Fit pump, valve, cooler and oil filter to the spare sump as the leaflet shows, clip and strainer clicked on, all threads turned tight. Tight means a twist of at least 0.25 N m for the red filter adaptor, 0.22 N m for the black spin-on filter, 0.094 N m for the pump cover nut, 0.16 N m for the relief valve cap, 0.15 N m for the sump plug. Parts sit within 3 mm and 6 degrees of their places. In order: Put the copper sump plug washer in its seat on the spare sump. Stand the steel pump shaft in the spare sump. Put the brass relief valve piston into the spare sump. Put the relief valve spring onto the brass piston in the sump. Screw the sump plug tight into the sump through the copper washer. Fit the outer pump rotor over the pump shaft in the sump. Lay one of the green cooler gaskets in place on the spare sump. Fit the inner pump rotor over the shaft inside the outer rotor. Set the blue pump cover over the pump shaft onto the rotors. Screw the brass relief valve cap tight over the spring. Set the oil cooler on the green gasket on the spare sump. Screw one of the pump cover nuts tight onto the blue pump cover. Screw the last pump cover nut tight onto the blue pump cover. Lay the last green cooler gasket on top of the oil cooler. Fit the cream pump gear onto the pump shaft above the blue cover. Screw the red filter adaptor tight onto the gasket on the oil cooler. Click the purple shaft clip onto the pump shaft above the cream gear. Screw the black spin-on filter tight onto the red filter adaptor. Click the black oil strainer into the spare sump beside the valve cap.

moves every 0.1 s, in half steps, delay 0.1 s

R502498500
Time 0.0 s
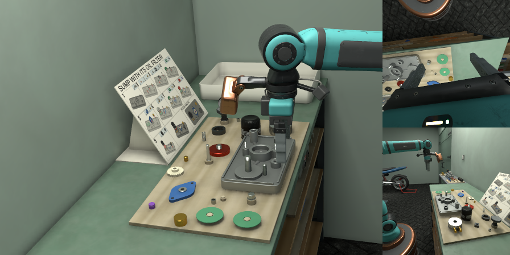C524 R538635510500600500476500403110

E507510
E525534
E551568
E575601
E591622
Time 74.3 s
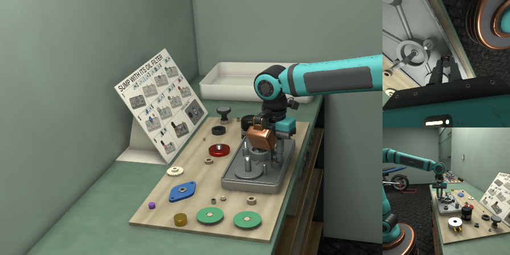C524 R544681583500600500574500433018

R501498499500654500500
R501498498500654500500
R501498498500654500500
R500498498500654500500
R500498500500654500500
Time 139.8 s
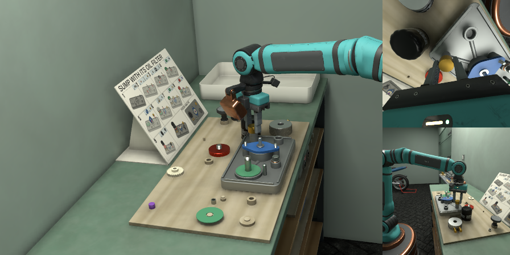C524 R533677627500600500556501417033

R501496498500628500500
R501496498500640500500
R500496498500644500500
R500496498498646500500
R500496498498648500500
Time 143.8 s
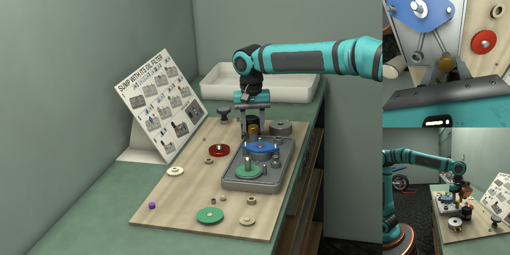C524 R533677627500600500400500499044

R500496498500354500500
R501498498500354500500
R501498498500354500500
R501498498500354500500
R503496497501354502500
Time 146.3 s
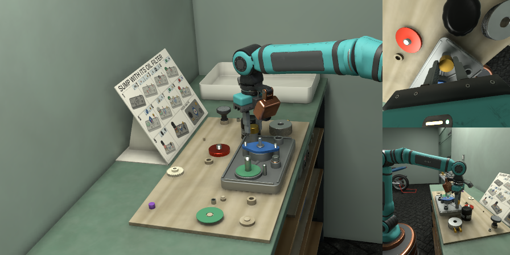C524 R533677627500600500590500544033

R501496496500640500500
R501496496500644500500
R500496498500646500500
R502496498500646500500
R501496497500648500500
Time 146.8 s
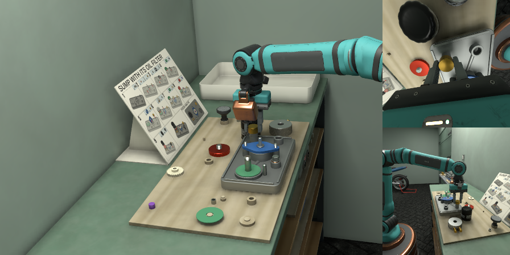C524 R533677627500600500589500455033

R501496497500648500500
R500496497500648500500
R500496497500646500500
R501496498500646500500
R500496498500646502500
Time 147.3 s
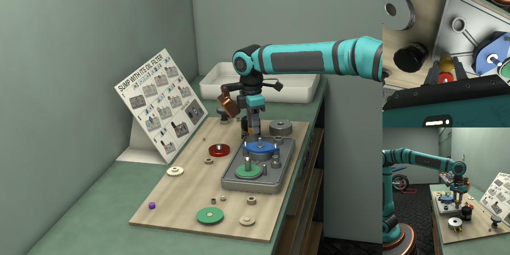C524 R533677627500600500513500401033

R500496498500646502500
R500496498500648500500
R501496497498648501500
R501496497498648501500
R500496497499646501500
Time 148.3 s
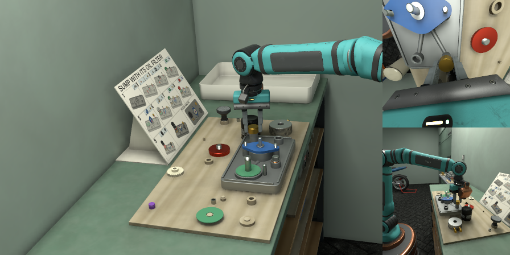C524 R533677627500600500403500525033

R501496497501648502500
R501496497500646500500
R501496499500646500500
R501496498500646500500
R501496498500646500500
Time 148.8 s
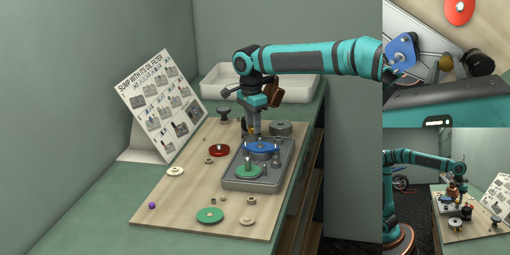C524 R533677627500600500466500594033

R500496498500646500500
R502496498500640500500
R502496498500604500500
R501496497500562500500
hold
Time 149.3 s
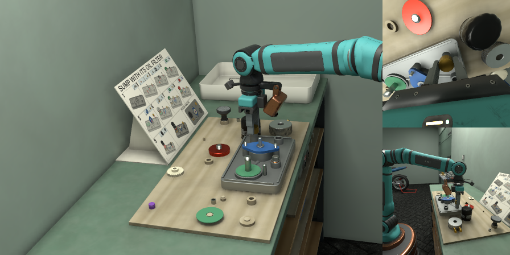C524 R533677627500600500551500586033

hold
hold
hold
R501496497500456500511
R501496497500414500500
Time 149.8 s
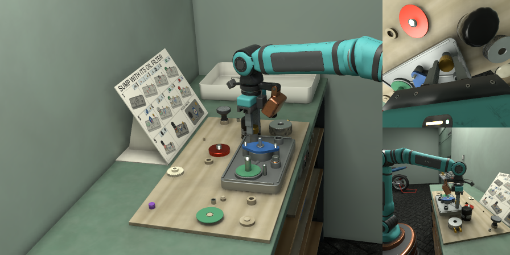C524 R533677627500600500556500583034

R501496497500376500500
R502498499502360499500
R501498498502356499500
R502498498502354500500
R502498496500354500500
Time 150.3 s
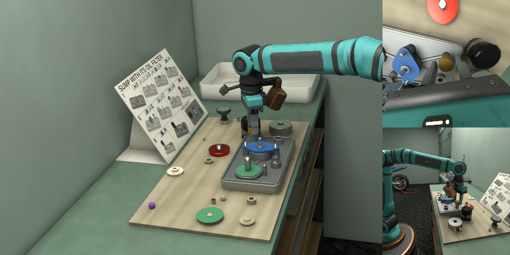C524 R533677627500600500489500599044

R503496499500352500500
R501496498500352500500
R501496498502352501500
R502498496501354502500
R503498496501354502500
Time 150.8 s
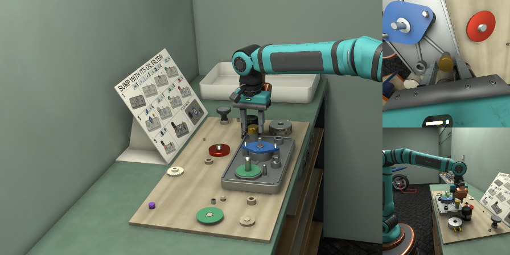C524 R533677627500600500411500546044

R501498498500354500500
R502498498500352500500
R500496498500352500500
R501496498500352500500
R501496498500354500500
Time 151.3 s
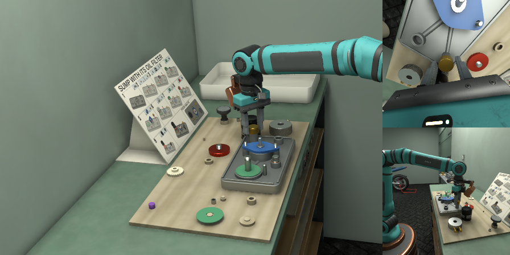C524 R533677627500600500417500444044

R501498498500354500500
R503498497500354500500
R503496496501352502500
R501496498501352502500
R502496498500352500500
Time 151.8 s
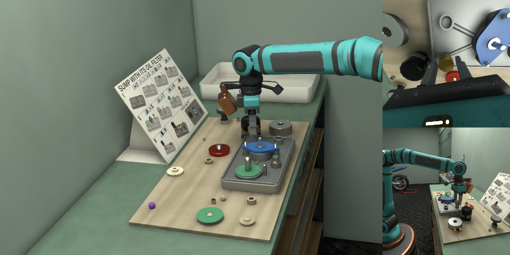C524 R533677627500600500500500400044

R500498498500354500500
R501498498500354500500
R501498498500354500500
R501498498500354500500
R502498499500352500500
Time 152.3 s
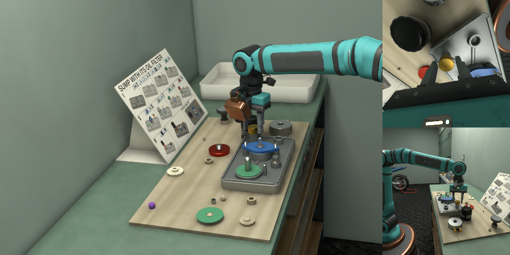C524 R533677627500600500583500444044

R501496497500352500500
R501496497500352500500
R502496498500360500500
R502498498500396500500
hold
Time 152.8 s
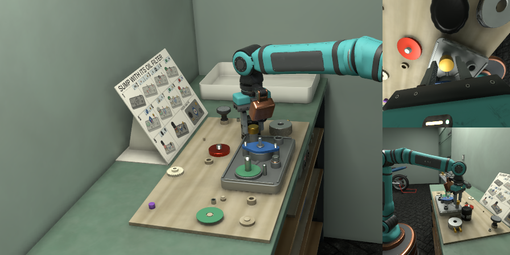C524 R533677627500600500596501528044

hold
hold
hold
hold
R501496498500544500460
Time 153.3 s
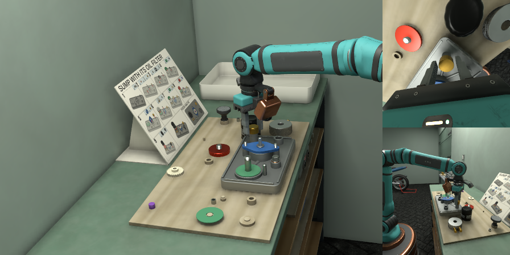C524 R533677627500600500585500552044

R501496498500586500460
R501496498500624500462
R502496496500640500500
R501496496500644500500
R500496498500646500500
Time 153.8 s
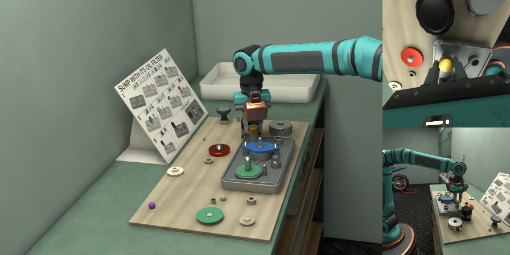C524 R533677627500600500600500503033

R502496498500646500500
R501496497500648500500
R501496497500648500500
R500496497500648500500
R500496497500648500500
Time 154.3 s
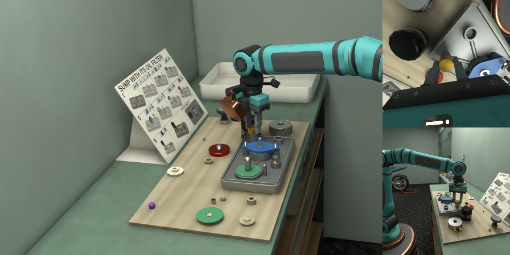C524 R533677627500600500550500414033

R501496498498646499500
R500496498498646500500
R500496498498646500500
R500496498500648500500
R501496497500648500500
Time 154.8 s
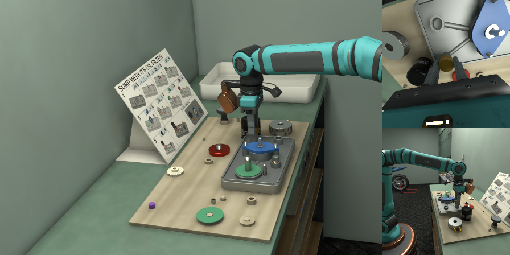C524 R533677627500600500457500410033

R501496497500648500500
R500496497500648500500
R501496498500646500500
R501496498500646500500
R500496498500646500500
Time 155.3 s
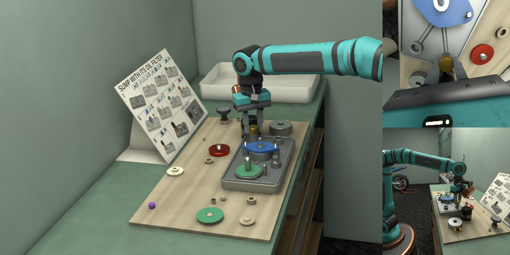C524 R533678627500600500401500486033

R500496498500648500500
R502496498500648500500
R501496497500648500500
R501496497500648500500
R501496499500646500500
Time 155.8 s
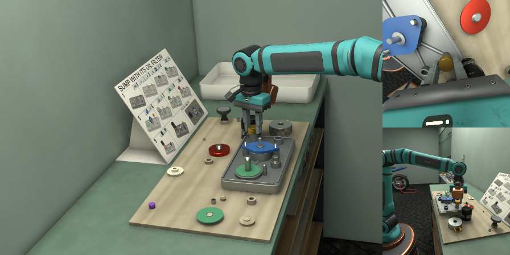C524 R533678627500600500426500567033

R501496498500646500500
R501496498500646500500
R500496498500648500500
R502496498500640500500
R502496498500604500500
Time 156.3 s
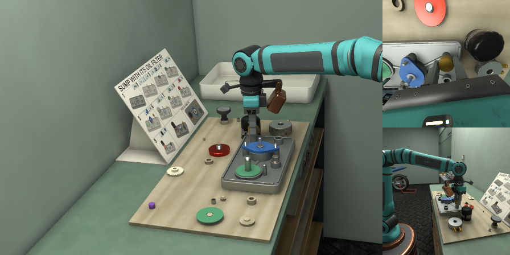C524 R533678627500600500524500597033

R501496497500562500500
hold
hold
hold
hold
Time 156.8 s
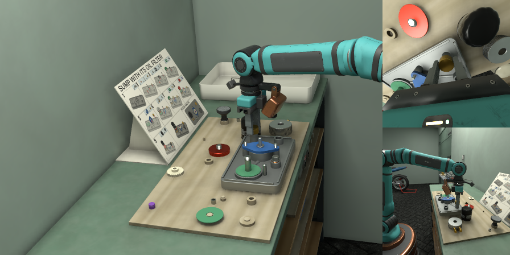C524 R533678627500600500557500582033

R501496497500456500511
R501496497500412500500
R501496497500374500500
R501498497500358500500
R501498498500352500500
R502498498502350500500
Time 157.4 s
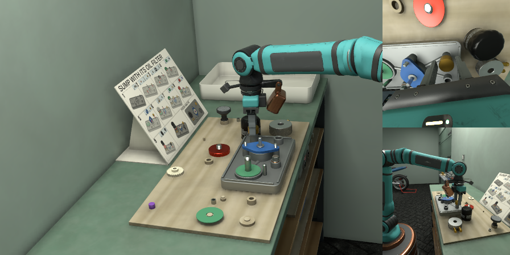C524 R533678627500600500507500600044

R502498498502350500500
R503496499502350501500
R502496497500350500500
R503496497500350500500
R500498497500352500500
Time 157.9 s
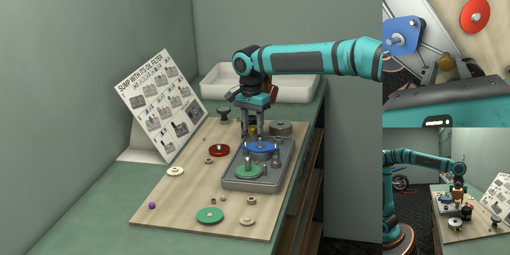C524 R533678627500600500420500560044

R501498497501352502500
R501498498500352502500
R502496498500350502500
R502496498500350500500
R501496498500350500500
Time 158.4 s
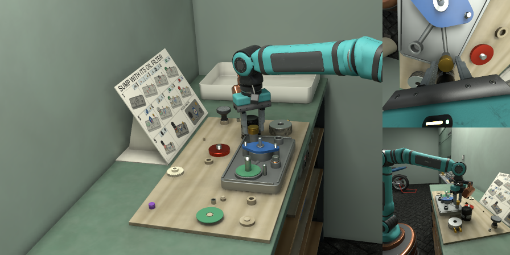C524 R533678627500600500406500467044

R501498498500350500500
R501498499500358500500
R502498499500394500500
hold
R501496498
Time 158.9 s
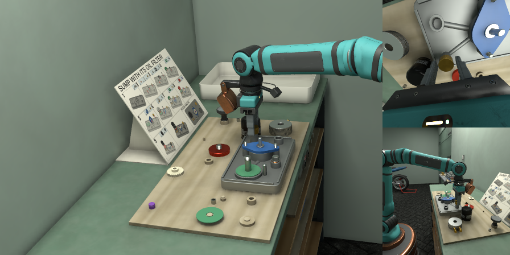C524 R533678627500600500472500404044

hold
hold
hold
R502498498500540500460
R502498498500582500460
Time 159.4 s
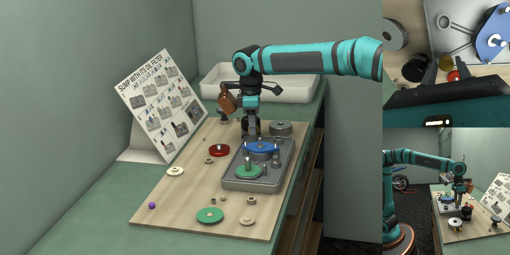C524 R533678627500600500483500401044

R502498498500616500464
R501498497500632500500
R501498497500636500500
R500498497500638500500
R503498497500638500500
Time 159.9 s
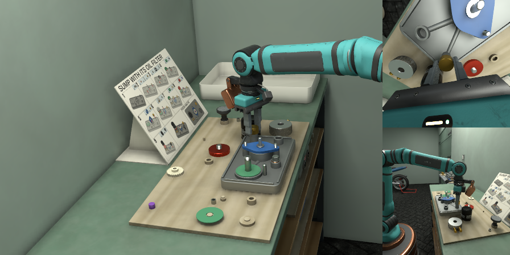C524 R533678627500600500420500440033

R502498497500634500500
R501498496500610500500
R501498496500584500500
R500498496500562500500
R502498496500552500500
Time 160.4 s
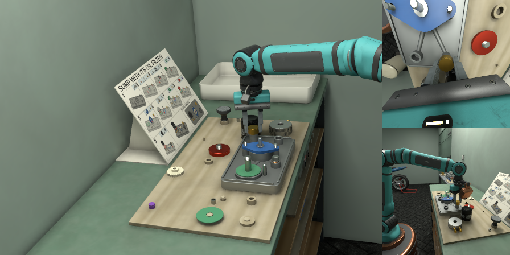C524 R533678627500600500401500512033

R502498498500548500500
R502498498500546500500
R501498498500546500500
R501498497500544500500
R501498497500536500500
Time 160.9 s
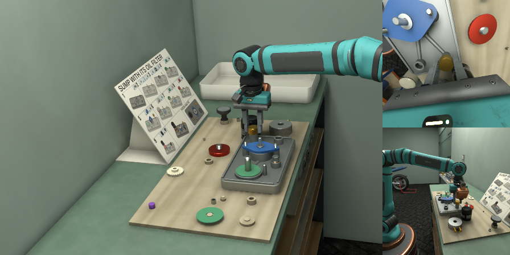C524 R533678627500600500410500543033

R501498497500528500500
R501498497500500500500
hold
hold
hold
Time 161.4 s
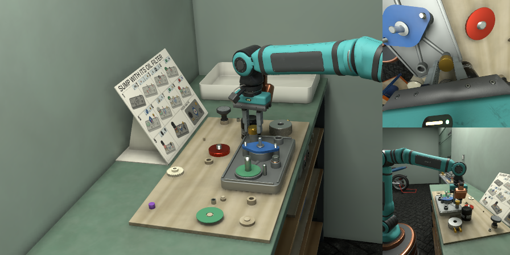C524 R533678627500600500414500551033

hold
R502498499500516500500
R502498499500532500500
R502498499500534500500
R502498499500526500500
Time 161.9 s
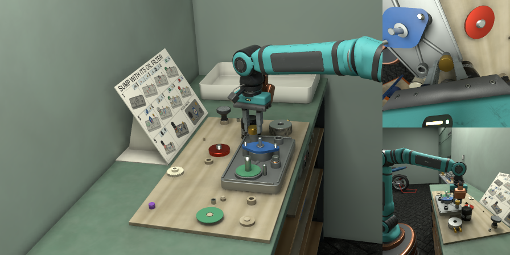C524 R533678627500600500416500555033

hold
hold
hold
hold
R502498499500502500510
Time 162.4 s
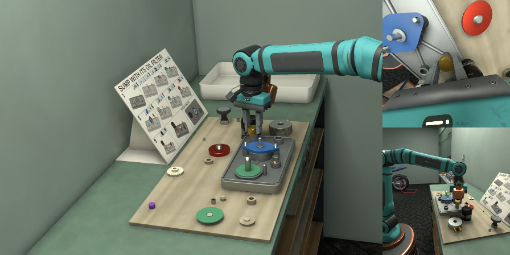C524 R533678627500600500422500563033

hold
hold
R502496496
R502492496
R502478496
R503462500501498502500
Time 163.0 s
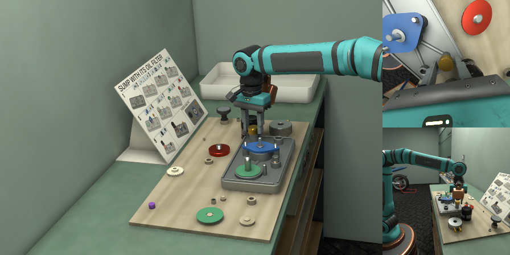C524 R533678627500600500423500564043

R517448514501490502500
R535446536500482500500
R562460563500468500500
R581476586502456499540
R595492600502444499540
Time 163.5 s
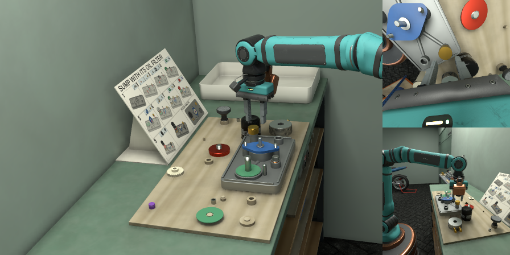C524 R537670631500600500418500558043

R597500604502440499540
R591514597502444499524
R578530584502452499500
R558544561502462499500
R541552539500472500500
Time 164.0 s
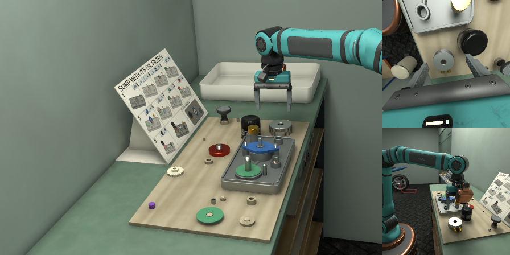C524 R552670649500600500404500528090

R524548520500482500500
R511540508
R504526501
R502514500502498500500
hold
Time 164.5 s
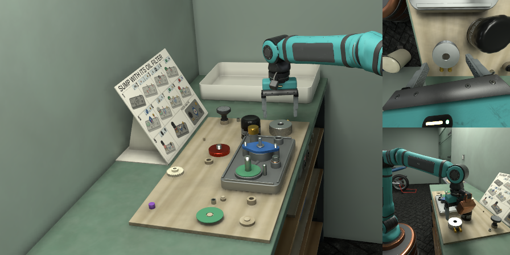C524 R559680656500600500401500512090

hold
hold
R502516496500498500500
R502536496
R502550496
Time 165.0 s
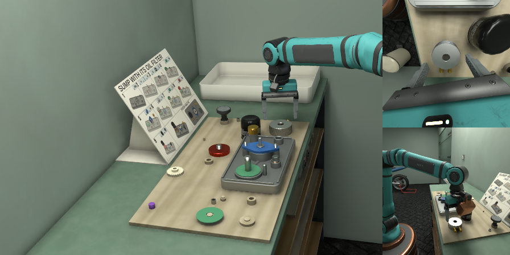C524 R559682656500600500401500511090

R502552498
R502540498
R502526498
R502514496
R502506496500500500460
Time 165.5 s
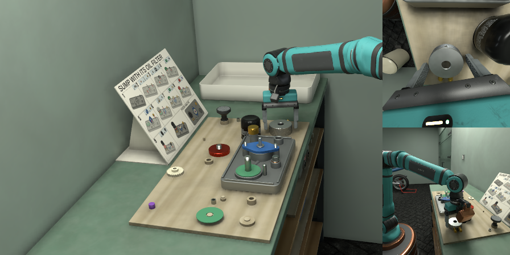C524 R559691656500600500401500511090

R502500498500500500460
R502498498500500500460
R502498498500500500490
R502498498500500500490
R502498498500500500490
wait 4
R500476498500504500500
R499452494500510500500
R494418485500520500500
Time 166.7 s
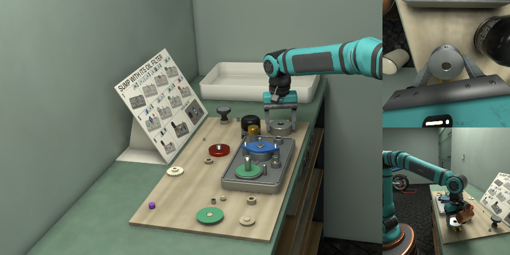C524 R559691656500600500401500511075

R488396467500532500500
R474384437500546500500
R459386406500560500500
R447404375500574500500
R439428356500584500500
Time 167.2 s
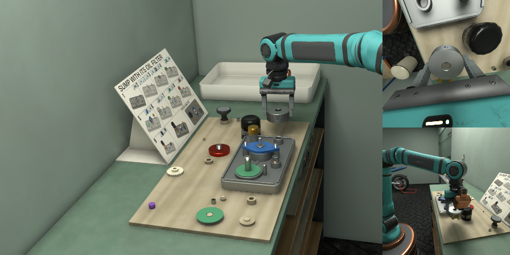C524 R556674648500600500406500533075

R434454343500590500500
R429472337500594500500
R428484335498594501500
R428492334499594501500
R429496333499590502500
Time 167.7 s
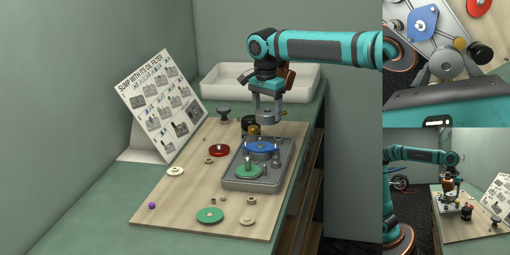C524 R544664623500600501435500576075

R429498334499586502500
R432498343499576502500
R438498357498564501500
R448500376498550502500
R457504399498536500500
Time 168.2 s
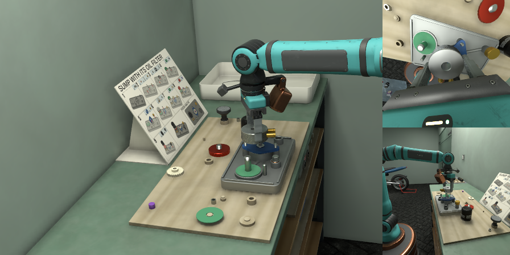C524 R531664592500600501486499599075

R472514429498524500500
R483522456498514500500
R493520478
R497512492
R500504496
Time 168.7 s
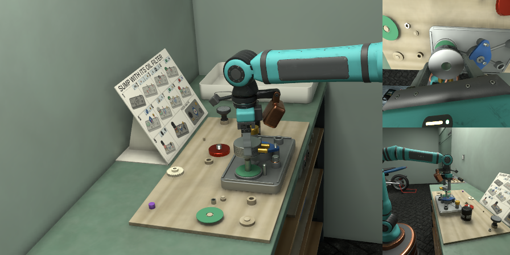C524 R523667576500600500508500600075

hold
hold
hold
hold
R502500500
R502502500
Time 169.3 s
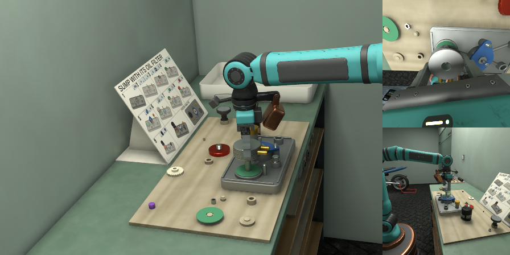C524 R523668576500600500508500600075

R502506500
R502508498
R502510498
R500512498502500500500
R500512498
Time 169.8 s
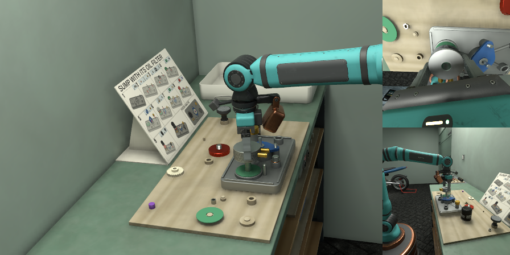C524 R523670576500600500508500600075

R500512498
R502512500500500500500
R502512500
R502512500
R502512498
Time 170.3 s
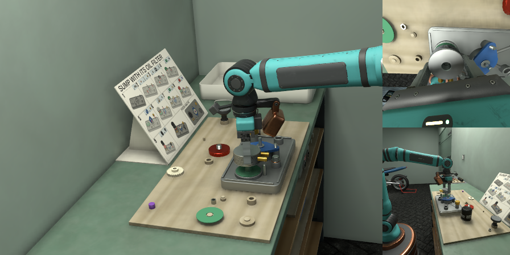C524 R523673576500600500508500600075

R502512498
R502512498
R502512498
R502512500
R502512500
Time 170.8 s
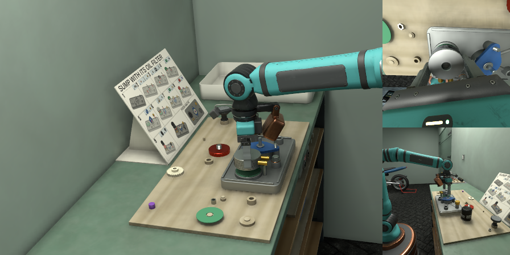C524 R523676576500600500508500600075

R502512500
R502512498
R502512498
R502512498
R502510498
